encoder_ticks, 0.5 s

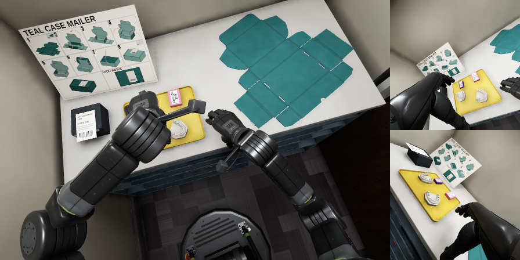R joints 15 21 -13 119 21 -79 10, 472 -184 958, 17 4 -98, 95 24 18, 96, tips 15 -12 123, 21 106 124, 4 106 125, -13 107 122, -28 104 102. L joints 83 7 -61 92 44 -107 66, 503 -31 1174, 0 0 -100, -100 0 0, 96, tips 15 12 123, 21 -106 124, 4 -106 125, -13 -107 122, -28 -104 102. Torso joints 378. Base. Camera 251 -82 1704, 33 -4 -94, -39 -92 -10
2218,2292,1903,3405,2285,1144,2159,96,15,-12,123,21,106,124,4,106,125,-13,107,122,-28,104,102,2995,2123,1353,3089,2553,828,2799,96,15,12,123,21,-106,124,4,-106,125,-13,-107,122,-28,-104,102,378,0,0,2048

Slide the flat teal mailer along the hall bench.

2217,2291,1903,3407,2284,1143,2160,96,15,-12,123,21,106,124,4,106,125,-13,107,122,-28,104,102,2995,2124,1353,3092,2553,827,2800,96,15,12,123,21,-106,124,4,-106,125,-13,-107,122,-28,-104,102,378,-10,-121,1978
